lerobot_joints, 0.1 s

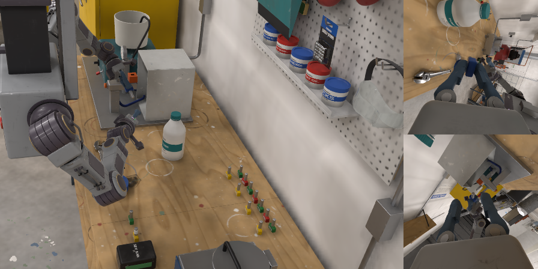R joints 32 2 100 88 -9 20 153, 339 215 216, 47 87 -17, -54 12 -84, 36. L joints 138 64 -26 87 -48 -51 159, 351 386 251, 37 -78 -51, -7 -57 82, 12. Torso joints 682. Camera 16 -1242 1176, 32 76 -56, 94 -31 11
{"right_j1.pos": 31.8, "right_j2.pos": 1.8, "right_j3.pos": 100.2, "right_j4.pos": 88.0, "right_j5.pos": -8.8, "right_j6.pos": 19.6, "right_j7.pos": 153.2, "right_grip.pos": 50, "left_j1.pos": 138.3, "left_j2.pos": 64.0, "left_j3.pos": -25.7, "left_j4.pos": 87.4, "left_j5.pos": -47.7, "left_j6.pos": -51.1, "left_j7.pos": 159.2, "left_grip.pos": 17, "t1.pos": 682.0}

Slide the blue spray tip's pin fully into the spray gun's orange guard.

{"right_j1.pos": 31.1, "right_j2.pos": 5.8, "right_j3.pos": 100.2, "right_j4.pos": 92.9, "right_j5.pos": -9.0, "right_j6.pos": 20.4, "right_j7.pos": 153.0, "right_grip.pos": 50, "left_j1.pos": 143.4, "left_j2.pos": 55.9, "left_j3.pos": -30.5, "left_j4.pos": 80.0, "left_j5.pos": -39.3, "left_j6.pos": -53.8, "left_j7.pos": 157.8, "left_grip.pos": 0, "t1.pos": 681.8}
